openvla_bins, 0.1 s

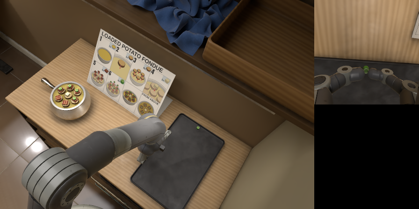R -32 201 1114, -4 43 90, 54 -75 38, 5, tips 0 -16 158, 30 116 165, 0 12 161, -30 117 163. Base. Camera 1923, 8 -49 -87

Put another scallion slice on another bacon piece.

112 125 113 128 128 128 2 128 128 128 128 126 129 128 128 128 128 128 128 128 128 128
